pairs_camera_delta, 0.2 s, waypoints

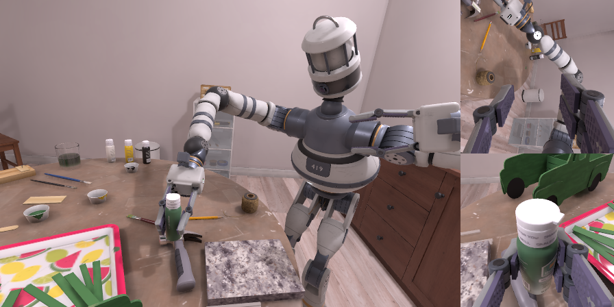R -122 147 488, -11 69 -71, -99 -10 7, 30. L 270 -40 483, -84 4 55, -6 -100 -2, 52. Camera 413, 7 -94 -33

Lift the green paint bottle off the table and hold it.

R: position x=+33 y=-13 z=+23 rotation rx=+0.7 ry=-9.9 rz=-3.5 grip=-30 | L: position x=-24 y=+2 z=+12 rotation rx=-7.5 ry=+4.7 rz=-5.8 grip=-1
